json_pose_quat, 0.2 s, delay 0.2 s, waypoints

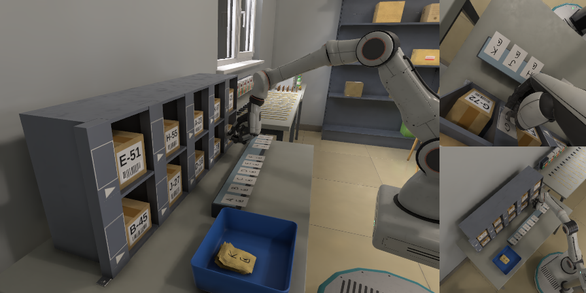R 803 -114 94, 81 15 -57, -56 -8 -82, 2, tips 21 56 176, 34 79 178, 9 79 178, -14 57 91, -30 56 83. Base. Camera 249 925 485, 48 -80 -36, -85 -52 1
{"arm": {"position": [0.803, -0.114, 0.094], "rotation": [0.360, -0.674, 0.573, -0.295], "gripper": 0.002, "thumb": [0.021, 0.056, 0.176], "index": [0.034, 0.079, 0.178], "middle": [0.009, 0.079, 0.178], "ring": [-0.014, 0.057, 0.091], "little": [-0.030, 0.056, 0.083]}, "base": [0.000, 0.000, 0.000]}

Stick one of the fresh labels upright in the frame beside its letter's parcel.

{"arm": {"position": [0.803, -0.115, 0.089], "gripper": 0.000, "thumb": [0.021, 0.057, 0.176], "index": [0.034, 0.077, 0.178], "ring": [-0.014, 0.057, 0.093]}}
